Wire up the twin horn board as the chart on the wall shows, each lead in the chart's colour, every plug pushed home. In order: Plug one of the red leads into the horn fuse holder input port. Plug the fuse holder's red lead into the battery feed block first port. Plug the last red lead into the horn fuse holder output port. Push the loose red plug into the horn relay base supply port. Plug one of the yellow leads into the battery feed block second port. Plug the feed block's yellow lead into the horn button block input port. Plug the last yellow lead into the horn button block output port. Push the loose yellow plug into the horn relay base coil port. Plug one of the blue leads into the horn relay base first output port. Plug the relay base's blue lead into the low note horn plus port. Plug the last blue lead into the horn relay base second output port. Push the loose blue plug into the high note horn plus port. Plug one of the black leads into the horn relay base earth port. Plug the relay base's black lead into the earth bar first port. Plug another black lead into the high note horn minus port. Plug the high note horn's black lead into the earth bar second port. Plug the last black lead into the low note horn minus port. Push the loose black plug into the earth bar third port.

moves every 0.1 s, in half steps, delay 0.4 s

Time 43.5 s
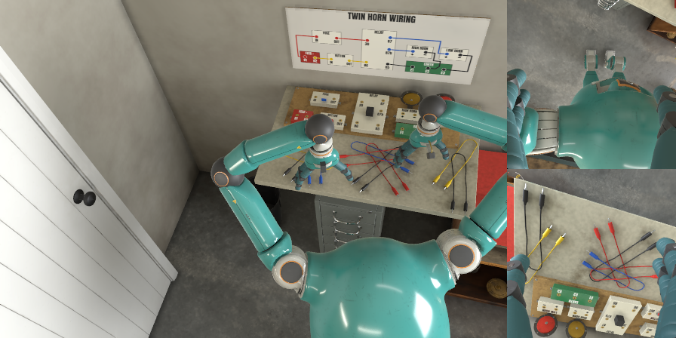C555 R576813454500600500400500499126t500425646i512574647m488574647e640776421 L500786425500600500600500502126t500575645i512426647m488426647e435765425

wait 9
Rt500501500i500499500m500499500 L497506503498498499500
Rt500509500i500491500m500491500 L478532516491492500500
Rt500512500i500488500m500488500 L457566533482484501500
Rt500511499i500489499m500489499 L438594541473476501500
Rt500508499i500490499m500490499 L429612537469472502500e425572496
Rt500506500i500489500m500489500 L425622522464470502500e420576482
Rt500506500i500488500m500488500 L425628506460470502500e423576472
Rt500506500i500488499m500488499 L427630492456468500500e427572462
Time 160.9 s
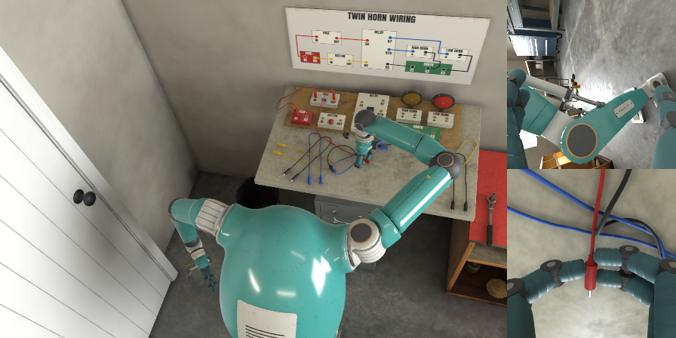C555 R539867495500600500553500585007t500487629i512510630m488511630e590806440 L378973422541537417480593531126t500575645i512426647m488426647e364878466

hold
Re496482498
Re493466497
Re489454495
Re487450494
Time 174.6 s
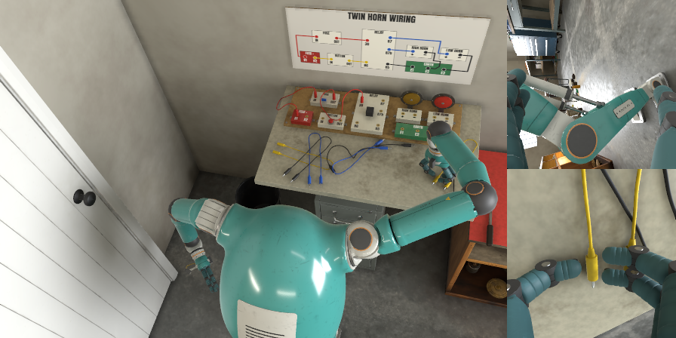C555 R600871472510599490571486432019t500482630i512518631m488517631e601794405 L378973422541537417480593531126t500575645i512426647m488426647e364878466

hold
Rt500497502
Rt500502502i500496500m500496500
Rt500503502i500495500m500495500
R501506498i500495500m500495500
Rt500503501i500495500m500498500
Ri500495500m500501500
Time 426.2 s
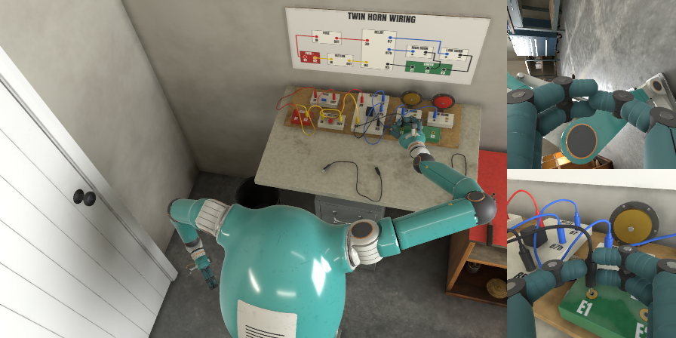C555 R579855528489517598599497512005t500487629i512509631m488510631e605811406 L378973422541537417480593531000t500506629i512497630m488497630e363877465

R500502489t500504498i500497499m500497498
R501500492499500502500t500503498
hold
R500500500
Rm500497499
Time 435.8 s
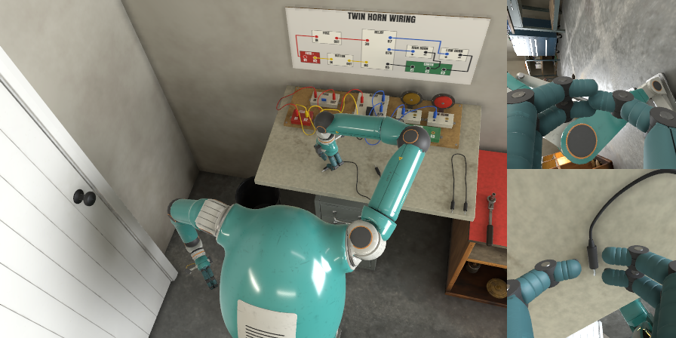C555 R506864495500600500557500418019t500482629i512518631m488517630e569792455 L378973422541537417480593531000t500506629i512497630m488497630e363877465

R500512500
R500508500
hold
Rt500499501m500501501
hold
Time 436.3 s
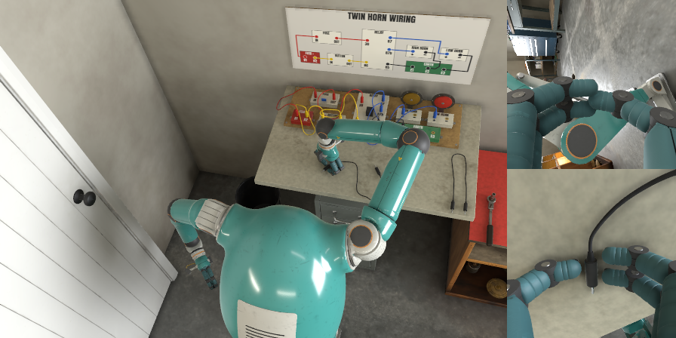C555 R507872494500600500561500421018t500482629i512517630m488517630e569796457 L378973422541537417480593531000t500506629i512497630m488497630e363877465

Ri500500501
Rt500504501i500496501m500496501
hold
Ri500495500m500495500
Rt500503500i500495500m500495500
Rt500503500i500495500m500495500
Ri500496501
Rt500499500i500501500m500501500
Rt500501499i500499499m500499499
Rt500502498m500498499
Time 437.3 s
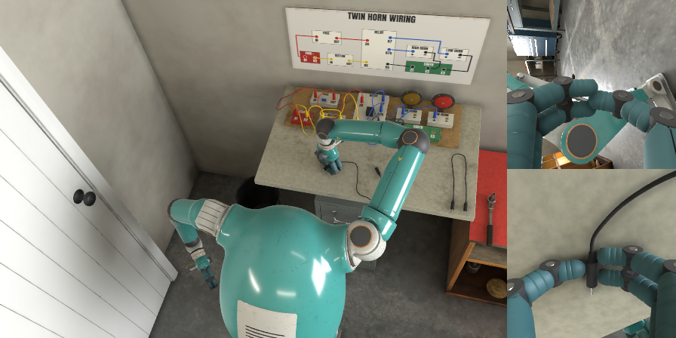C555 R507872494499600500561500421008t500486629i512512630m488512630e569796457 L378973421541537417480593531000t500506629i512497630m488497630e363878465

Rt500502499
Rt500503499i500498500
hold
hold
hold
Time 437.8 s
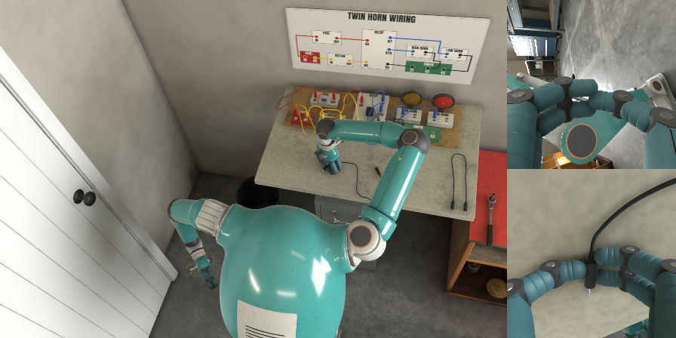C555 R507872494500600500561500421007t500487628i512510629m488511629e569796457 L378973422541537417480593531000t500506629i512497630m488497630e363878465

R502502501
R502494501
R500484500
R499472502
R500474500
R500486500
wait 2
Rt500503499i500497499m500497499
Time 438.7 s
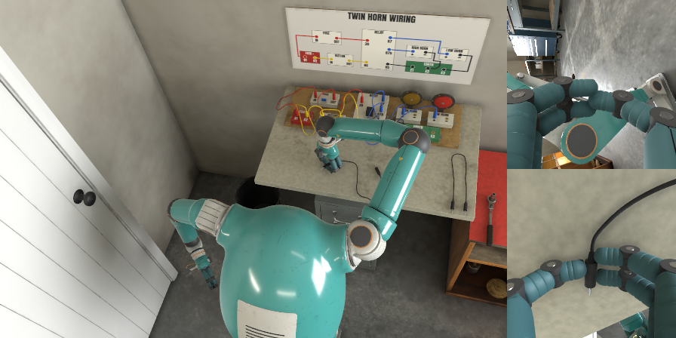C555 R507868494500600500561500421007t500487628i512511630m488511630e569794456 L378973422541537417480593531000t500506629i512497630m488497630e363877465

hold
hold
hold
hold
hold
hold
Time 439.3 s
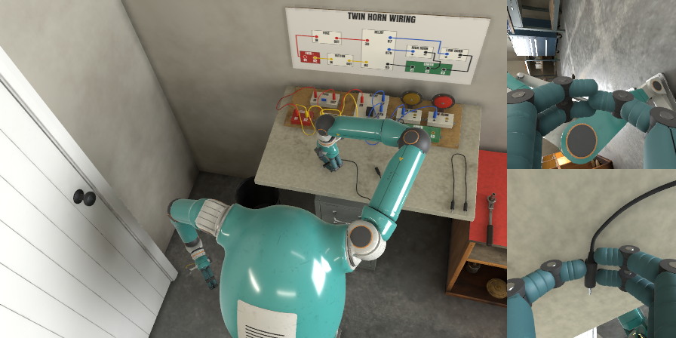C555 R507867494500600500561500421006t500487629i512510630m488510630e569794456 L378973422541537417480593531000t500506629i512497630m488497630e363877465

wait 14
Re496490498
Re487468494
Re475448491
Re465438489
Re462438488
Re458438486
Re454442486
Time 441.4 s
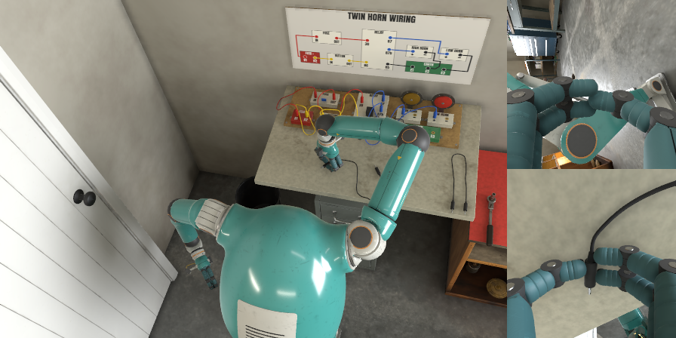C555 R507867494500600500561500421006t500487629i512510630m488510630e567788455 L378973422541537417480593531000t500506629i512497630m488497630e363878465

R499498497e452446485
Re447450486
Re445456487
Re445460487
Re445464487
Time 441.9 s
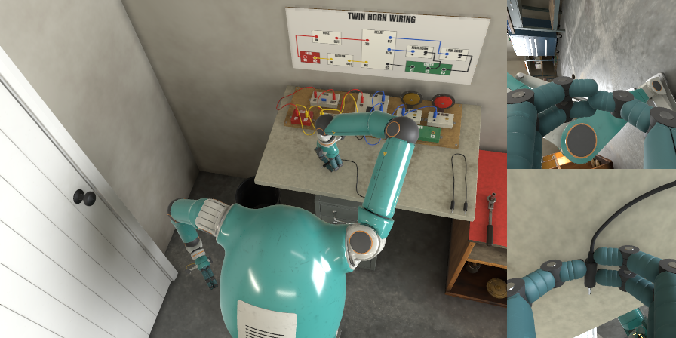C555 R507867494500600500561500421006t500487629i512510630m488510630e555772451 L378973422541537417480593531000t500506629i512497630m488497630e363878465

Re458476492
hold
R502500501
hold
hold
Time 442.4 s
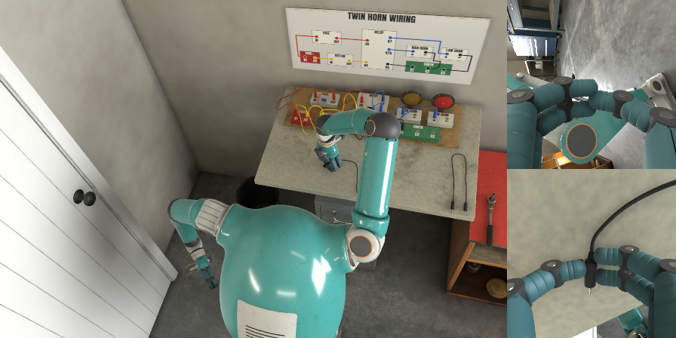C555 R507867494500600500561500421006t500487629i512510630m488510630e542762448 L378973422541537417480593531000t500506629i512497630m488497630e363878465

hold
R508474508496486500500t500504499i500496498m500496498e532508497
R517452516493470501500t500505498i500495497m500495497e564522498
R523448521493450506500e587546506
R527458523492434508500t500506497i500495498m500495498e588562513
R529464524495426511500e568556510
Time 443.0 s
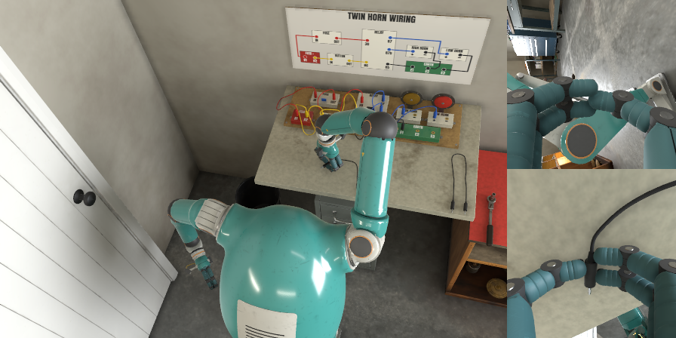C555 R507867495500600500562500421006t500487629i512510630m488510630e544762448 L378973422541537417480593531000t500506629i512497630m488497630e363878465

R529466524499426513500
R528468521502424514500
R530470522504426515500
R532474521508428517500
R534474522512430518500e533520488
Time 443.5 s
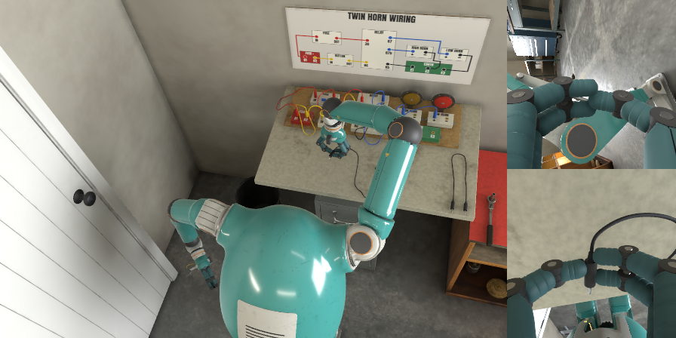C555 R513854500495600493594502465005t500487629i512510630m488510630e563775449 L378973422541537417480593531000t500506629i512497630m488497630e363878465

R536474522516432518500
R535474524520432520500
R541476527526434520500
R545478526530438522500
R551476527536444522500
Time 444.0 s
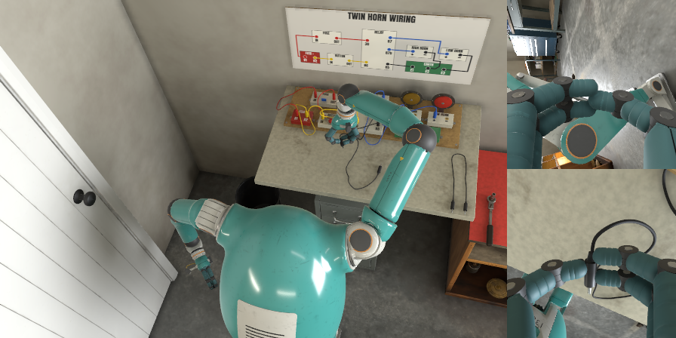C555 R522847506485599495594516530005t500487629i512509630m488510630e572781446 L378973422541537417480593531000t500506629i512497630m488497630e363878465

R553478528539452521500e547528462
R557480529543464521500e547528457
R562482534546474520500e547530453
R568486534548488521500
R571490533548502521500
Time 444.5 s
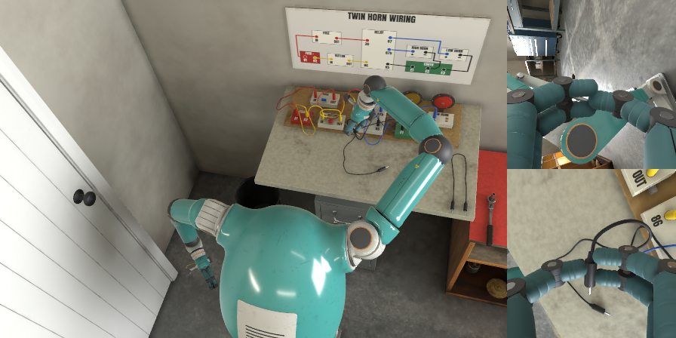C555 R533840513466594508559514579005t500487629i512509630m488510630e585789439 L378973422541537417480593531000t500506629i512497630m488497630e363878465

R571494531547512516500
R570496531545518513500
R570502531545522507500
R570508531545526502500
R570512531545528496500
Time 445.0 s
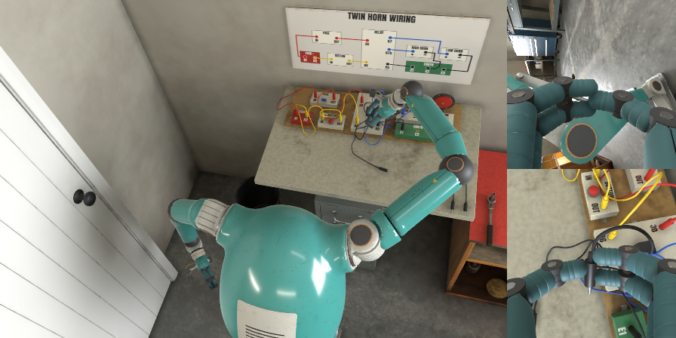C555 R550835523448575540548487587005t500487629i512509630m488510630e597798425 L378973422541537417480593531000t500506629i512497630m488497630e363878465

R569514528543530493500
R567520527535536500500e506500476
R565524526526542511500
R555524524519540521500
R544522519514536528500
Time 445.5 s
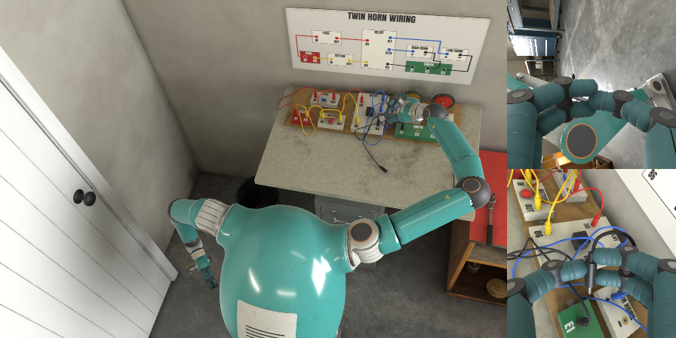C555 R570836532460550577565457562005t500487629i512509630m488510630e603805412 L378973422541537417480593531000t500506629i512497630m488497630e363878465

R545528517512534533500e487478525
R557536520515538541500e496512524
R555550520510536546500
R531534514506524542500
R510520507501512533500
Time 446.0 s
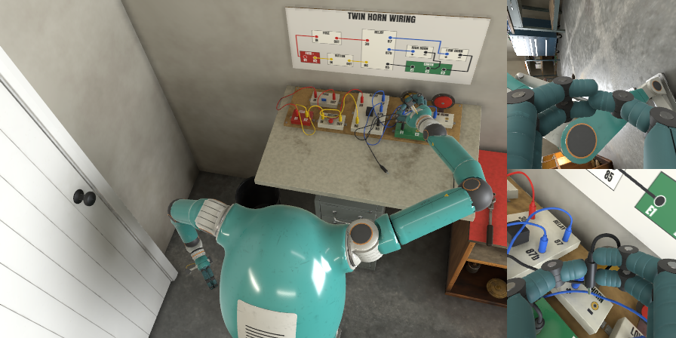C555 R584841539483529594588460528005t500487629i512509630m488510630e601799414 L378973422541537417480593531000t500506629i512497630m488497630e363878465

hold
hold
hold
R500500500
hold
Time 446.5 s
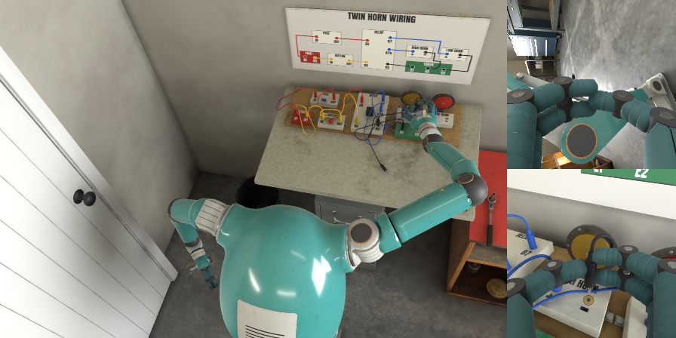C555 R594850543497521598600494505005t500487629i512509630m488510630e601805418 L378973422541537417480593531000t500506629i512497630m488497630e363878465

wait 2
R502510501499498502500
R502520501
R501522503t500505497i500496498
R499514506m500496498
R499512506t500504498
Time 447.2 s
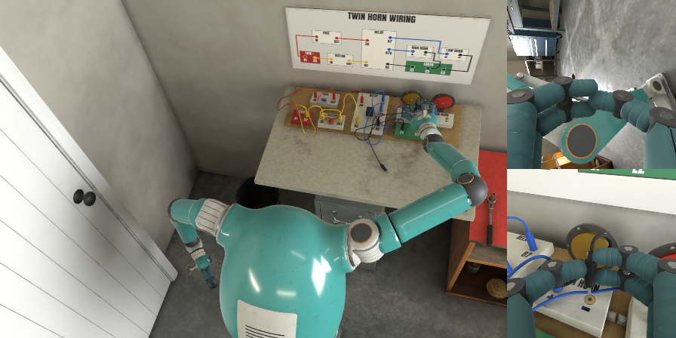C555 R594850543496521598600494505005t500487629i512509630m488510630e601806418 L378973422541537417480593531000t500506629i512497630m488497630e363878465

R498510504m500496499
R499508497i500497499
R500508491
R500502489
R500502489
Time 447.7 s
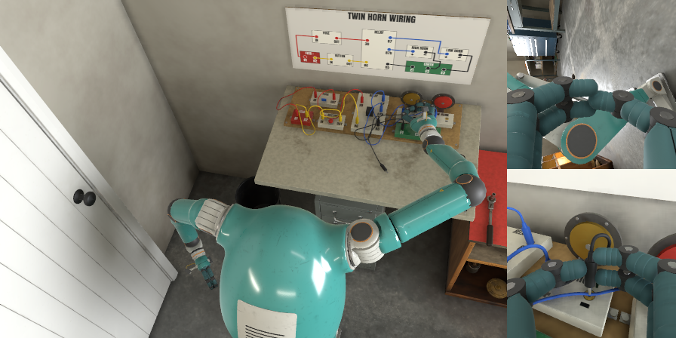C555 R594854544496521598600494506005t500487629i512509630m488510630e601809420 L378973422541537417480593531000t500506629i512497630m488497630e363878465

R500502489
R500502489
Ri500496499
hold
Rt500503498i500497499m500497498
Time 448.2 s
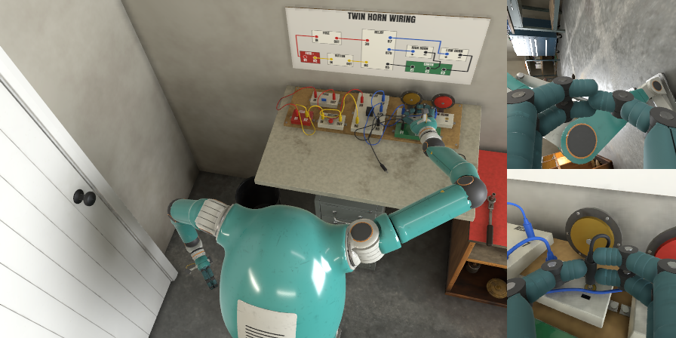C555 R594855541496521598600494506005t500487629i512509630m488510631e602808418 L378973422541537417480593531000t500506629i512497630m488497630e363878465

hold
hold
R500508500t500505498m500496498
R500514500t500508496i500494497m500493496
R500518500t500512493i500491495m500490494
R500520500498498499500t500515490i500488493m500487492
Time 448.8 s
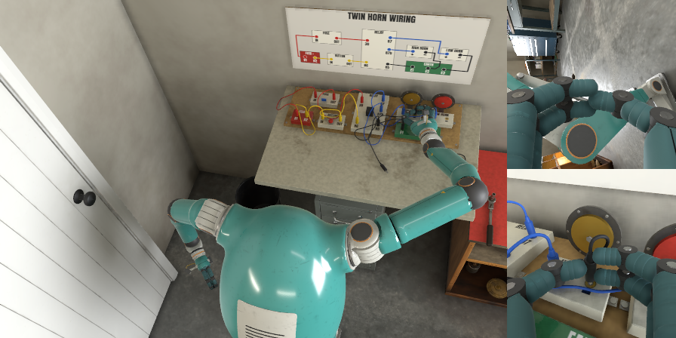C555 R594855541496521598600494506005t500487630i512509631m488510631e602808417 L378973422541537417480593531000t500506629i512497630m488497630e363878465

R501524498496498500500t500516489i500487493m500486492
R501528498496500500500
R501532498
R500530496496500498500t500516488i500487492
R500530496
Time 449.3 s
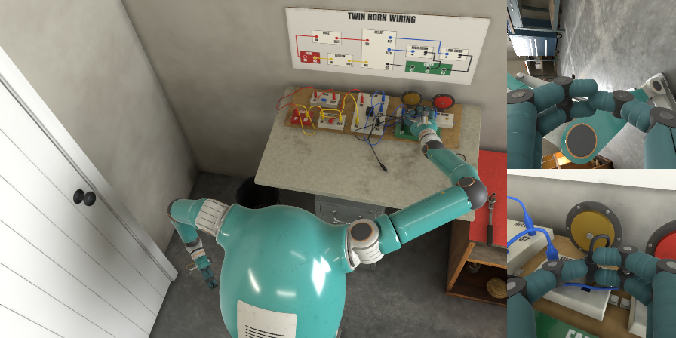C555 R594857541495521598600495506004t500488630i512509630m488510631e602810418 L378973422541537417480593531000t500506629i512497630m488497630e363878465

hold
R500516496497500501500
R500504496
R499502497500500500500
hold
hold
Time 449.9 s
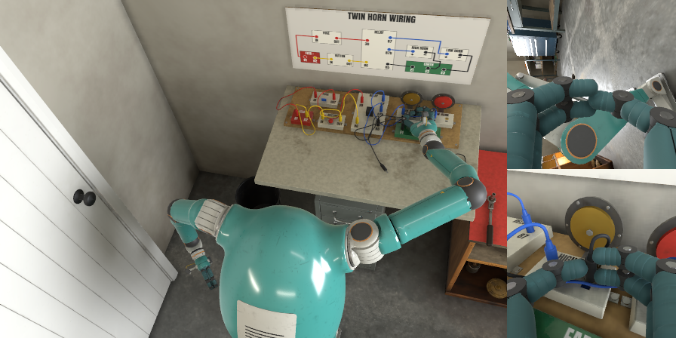C555 R594858541495521598600494506004t500488630i512509631m488510631e602810418 L378973421541537417480593531000t500506629i512497630m488497630e363878465

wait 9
Rt500517488
Rt500514490i500489493m500488492
Rt500506495i500497497m500496496
Rt500496498i500506499m500505498
Rt500494499i500508500m500508499
R501502498t500493501i500509501m500509501
R499500497t500493501i500505501m500507501
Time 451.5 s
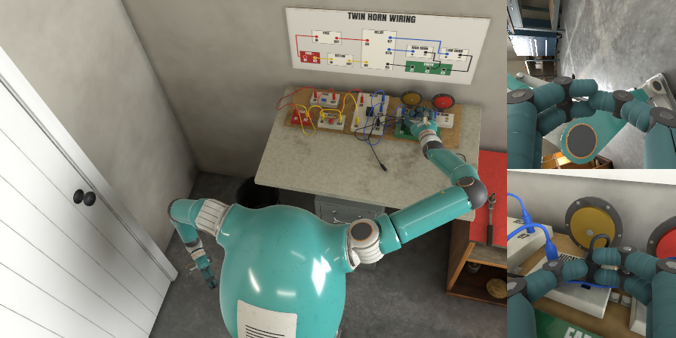C555 R594858541495521598600495506004t500488630i512509631m488510631e602810418 L378973422541537417480593531000t500506629i512497630m488497630e363878465

Rt500494501i500502500m500505501
hold
hold
Rm500501500
hold
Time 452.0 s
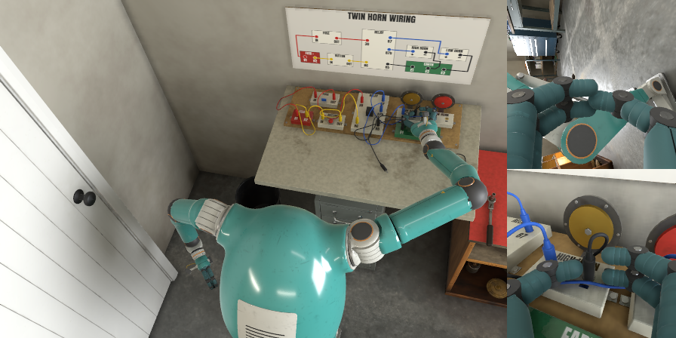C555 R595858541496522598600495506019t500482629i512518631m488518631e602810418 L378973422541537417480593531000t500506629i512497630m488497630e363878465

hold
R496494494
R496486489m500500501
R495474481
R494462473500498500500t500498500
R493462462494496504500m500499500
R493464451486492507500
R497466448474488510500m500499499
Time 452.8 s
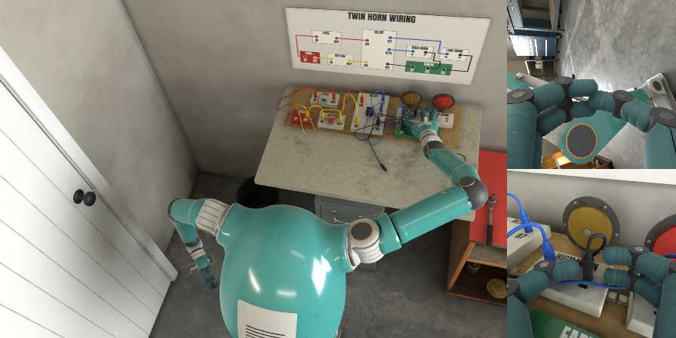C555 R595857540496521598600494505021t500481630i512518631m488519631e603808416 L378973422541537417480593531000t500506629i512497630m488497630e363878465

R496472450462486512500t500501500
R490478452455486513500t500502500
R487482451452490510500e493466477
R484488447450494504500e494476484
R482492446448500499500t500501500
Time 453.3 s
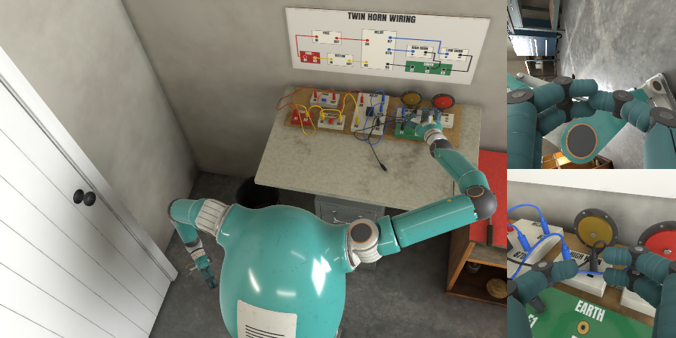C555 R594848529488534593599501512022t500479630i512518631m488518631e604801403 L378973422541537417480593531000t500506629i512497630m488497630e363878465

R476494450450504495500
R469496451449508491500
R466502452452510490500e489478526
R463504455453512488500e489484535
R456512457454514486500e484480546
